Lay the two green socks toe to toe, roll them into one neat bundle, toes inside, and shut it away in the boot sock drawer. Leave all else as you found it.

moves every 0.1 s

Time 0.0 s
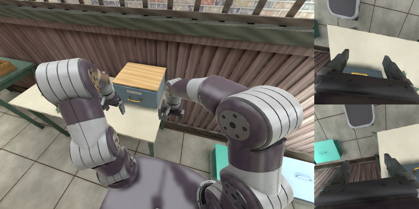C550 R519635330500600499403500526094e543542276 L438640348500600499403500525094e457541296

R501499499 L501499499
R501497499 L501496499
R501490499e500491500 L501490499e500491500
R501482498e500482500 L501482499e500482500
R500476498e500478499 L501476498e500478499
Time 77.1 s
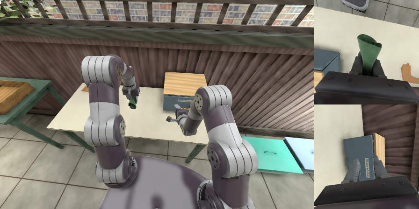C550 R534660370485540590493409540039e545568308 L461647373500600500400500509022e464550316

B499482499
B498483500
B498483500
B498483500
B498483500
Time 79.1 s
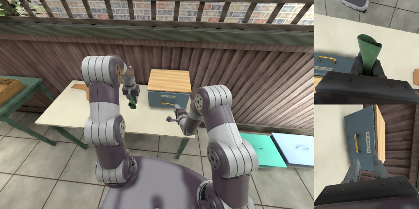C550 R534660370485541590493409540039e544568308 L461647373500600500400500509022e463550316

B499488500
B499488500
B499488500
B499488500
B499489500
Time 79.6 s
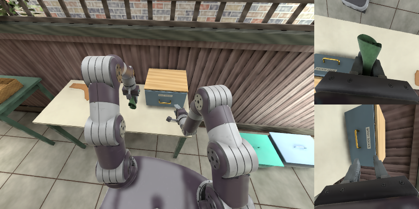C550 R534660370485540590493409540039e544568308 L461647373500600500400500509022e463550316

B499489500
B499490500
B499490500
B499491499
B499491499
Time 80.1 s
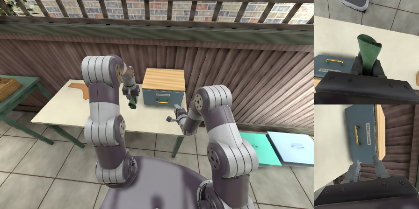C550 R534660370485540590493409540039e545568308 L461647373500600500400500509022e463550316

B499492500
B499492500
B499493500
B500493500
B500494500
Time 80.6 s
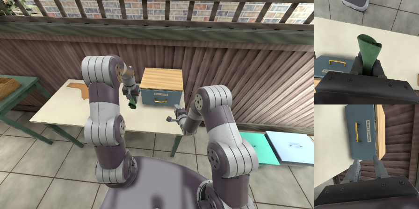C550 R534660370485540590493409540039e545568308 L461647373500600500400500509022e463550316

B499495500
B499495500
B500495500
B500496500
B499497500
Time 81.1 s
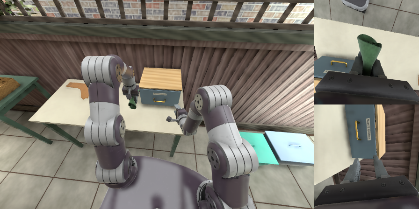C550 R534660370485540590493409540039e545568308 L461647373500600500400500509022e463550316

B499497500
hold
B500499500
hold
hold
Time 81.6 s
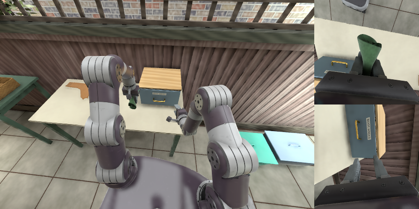C550 R534660370485540590493409540039e545568308 L461647373500600500400500509022e463550316

hold
hold
R491507502500500501500
R481516507500501502500
R472523514500502502500
R466527520499502503500
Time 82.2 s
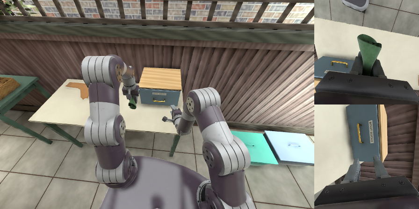C550 R527667374485540590496408540039e538575311 L461647373500600500400500509022e463550316

R465529525499502503500
R468527529500502503500
R472525534500502503500
R476522537499501503500
R482516532499501502500
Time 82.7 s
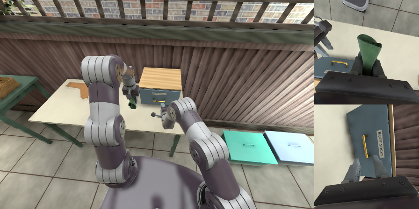C550 R511681390487540590502409541039e527594316 L461647373500600500400500509022e464549316

R488510524500501502500
R494504513500500501500
hold
hold
hold
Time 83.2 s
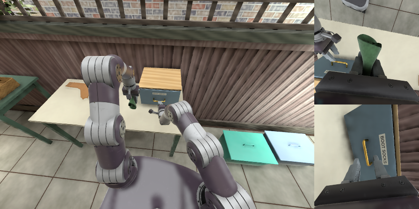C550 R506685399487541590504409542039e526600317 L461647373500600500400500509022e464549316

hold
hold
R499504509
R498509519
R498512526
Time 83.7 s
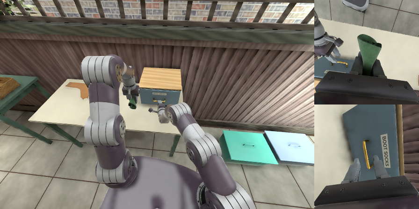C550 R505687403487541590504409542039e526604319 L461647373500600500400500509022e464549316

R497513529
R497513527
R498510521
R500505511
hold
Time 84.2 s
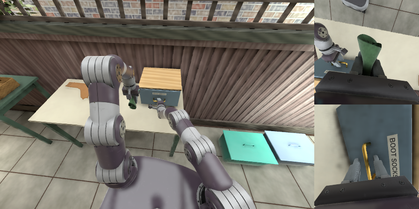C550 R504694416487541590504409542039e528618320 L461647373500600500400500509022e464549316

hold
hold
hold
R500499499500500500462
hold
hold
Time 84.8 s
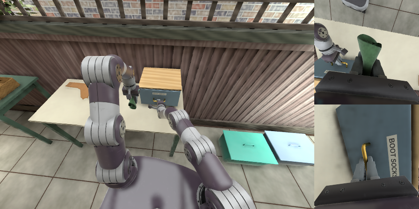C550 R504694416487541590504409542010e528619320 L461647373500600500400500509022e464549316

hold
R500499494
R499499486
R498499473
R496499460
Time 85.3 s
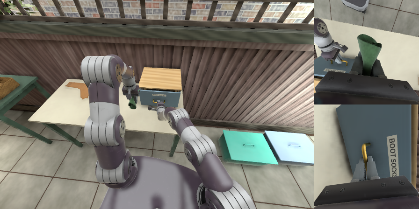C550 R503694412487540590503409541010e526614319 L461647372500600499400500509022e464549315

R495499452
R494499447
R494500445 L507498504502500500500
R494500445 L517498515506500499500
R493500445 L528498526509500499500
